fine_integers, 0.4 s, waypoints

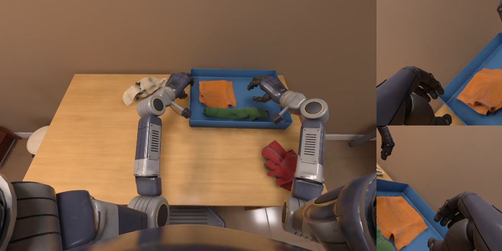R 559 -268 995, 48 26 -84, 73 41 54, 29, tips 15 25 124, 21 69 125, 4 69 126, -12 70 122, -27 71 109. L 580 0 992, 48 -26 -84, -74 40 -55, 36, tips 15 -21 124, 21 -72 125, 4 -72 126, -13 -73 122, -28 -75 109. Base. Head 0 60. Camera 100 -1 1522, 50 0 -87, 0 -100 0
55882,-26756,99483,14043,23778,7018,2908,1452,2477,12447,2080,6882,12525,412,6889,12550,-1249,6963,12171,-2723,7149,10939,58011,45,99239,-14114,23738,-7064,3579,1487,-2137,12432,2117,-7203,12527,428,-7229,12552,-1264,-7269,12185,-2790,-7480,10924,0,0,0,0,10449

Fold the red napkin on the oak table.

55575,-29040,101195,14909,23541,6309,2927,1464,2456,12449,2076,6825,12522,415,6848,12547,-1246,6969,12168,-2729,7152,10940,57503,1735,101164,-15035,23570,-6362,4015,1460,-1893,12432,2116,-7393,12527,427,-7458,12552,-1264,-7532,12185,-2787,-7597,10924,4,2,0,-6,10446
